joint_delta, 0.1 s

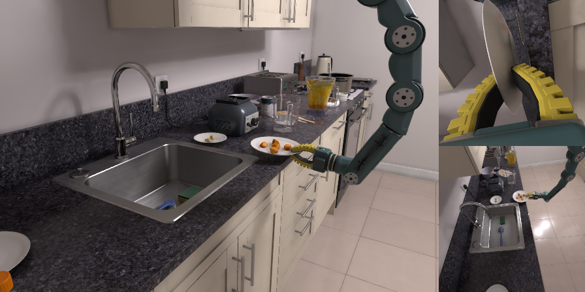R joints -84 -34 13 49 2 67 89, 89 216 27, 13 99 8, 1 8 -100, 2. Torso joints 603. Base. Camera -1082 -35 459, 85 40 -33, 43 -90 -1

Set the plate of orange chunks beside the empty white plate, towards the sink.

R511506497496488508506498 B458504500
